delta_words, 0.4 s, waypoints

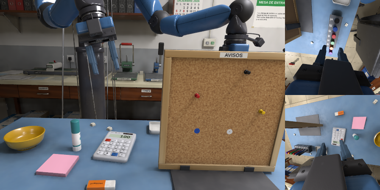R -97 54 486, 26 94 -22, -96 24 -13, 46. L 309 104 622, 0 100 0, 4 -1 100, 40. Base. Camera 309, 1 26 97, 100 -2 0

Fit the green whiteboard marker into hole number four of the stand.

R right 0 L up 8 tipaway 0 B500500500
